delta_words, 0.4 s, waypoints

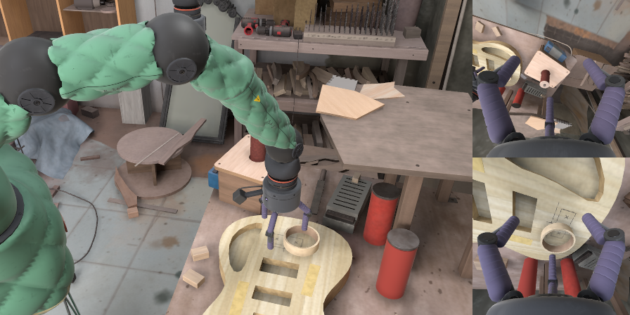R 102 708 790, 2 100 4, -57 -2 82, 102. L -116 440 1087, 0 100 0, -57 0 82, 102. Camera 812, 0 54 84, 100 0 0

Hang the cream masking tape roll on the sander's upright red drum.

R right 51 down 9 away 19 L right 0 tipaway 0
